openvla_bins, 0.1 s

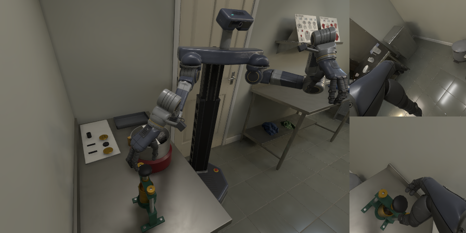R -107 165 599, -4 87 49, -78 28 -56, 58, tips 14 10 124, 23 83 125, 5 83 125, -10 42 58, -22 41 53. L 598 -89 683, -4 87 49, -12 -50 86, 96, tips 15 12 123, 21 -106 124, 4 -106 125, -13 -107 122, -28 -104 102. Base. Camera 734, 4 -87 -49

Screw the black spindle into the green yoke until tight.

137 115 125 128 132 130 161 128 128 128 128 128 128 128 128 128 128 126 130 129 127 131 128 128 128 128 128 128 255 128 128 128 128 128 128 128 128 128 128 128 128 128 128 128 128 128 128
